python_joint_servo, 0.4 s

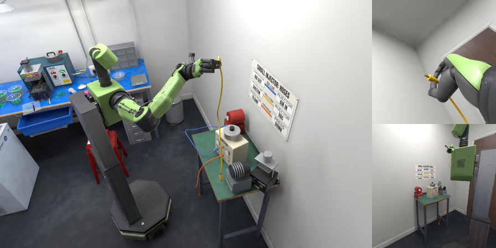R joints 26 110 111 -95 127, 361 -615 1675, 61 -79 6, -64 -45 62, 2, tips 18 33 106, 19 56 108, 6 45 63, -10 43 56. Torso joints 826. Base. Camera -265 -1254 2131, 42 63 -65, 79 -60 -7
arm.servo_j([0.458, 1.927, 1.931, -1.653, 2.221])
arm.gripper.move(0.002)
arm.move_thumb(0.018, 0.033, 0.106)
arm.move_index(0.019, 0.056, 0.108)
arm.move_middle(0.006, 0.045, 0.063)
arm.move_ring(-0.010, 0.043, 0.056)
torso.move(0.826)
base.move(0.000, 0.000, 0.000)

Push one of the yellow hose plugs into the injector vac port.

arm.servo_j([0.458, 1.928, 1.932, -1.653, 2.221])
arm.gripper.move(0.000)
arm.move_thumb(0.020, 0.055, 0.096)
arm.move_index(0.024, 0.034, 0.088)
arm.move_ring(-0.010, 0.042, 0.057)
